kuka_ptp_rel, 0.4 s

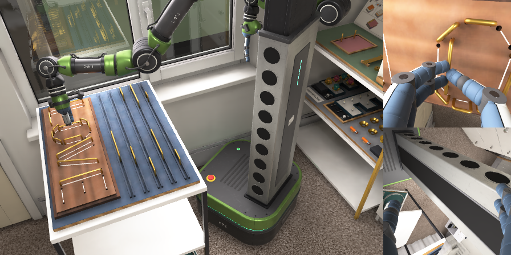R joints 0 -51 143 -160 92 3, 67 -144 910, -65 27 -71, -76 -20 62, 126, tips 0 -75 146, 12 74 147, -12 74 147. L joints 44 30 65 -28 -102 -79, 466 625 852, 17 -11 -98, -84 50 -21, 0, tips 0 8 144, 12 -5 146, -12 -5 146. Torso joints 661. Base. Camera -614 1145 1754, 49 -56 -67, -78 -62 -5

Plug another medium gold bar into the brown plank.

R: PTP_REL {A1 -0.14, A2 0.10, A3 -0.08, A4 -0.01, A5 -0.01, A6 0.14}
L: PTP_REL {A1 -8.16, A2 -8.77, A3 15.14, A4 -6.77, A5 1.49, A6 -16.12}
L: GRIP(20.3)
L: SET_thumb({thumb_x 0.0, thumb_y 10.7, thumb_z 0.9})
L: SET_index({index_x 0.0, index_y -10.0, index_z 0.9})
L: SET_middle({middle_x 0.0, middle_y -10.0, middle_z 0.9})
